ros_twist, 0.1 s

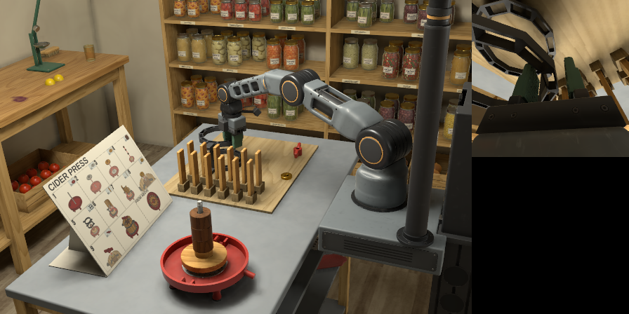R 631 -261 116, 1 0 -100, -88 48 0, 40. Base. Camera -177 1420 971, 39 -81 -44, -91 -41 -5

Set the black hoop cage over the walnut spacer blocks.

twist: {linear: {x: 0.000, y: 0.000, z: -0.005}, angular: {x: -0.04, y: -0.02, z: 0.00}}
gripper: {position: 0.000}
cmd_vel: {linear: {x: 0.000, y: 0.000}, angular: {z: 0.00}}
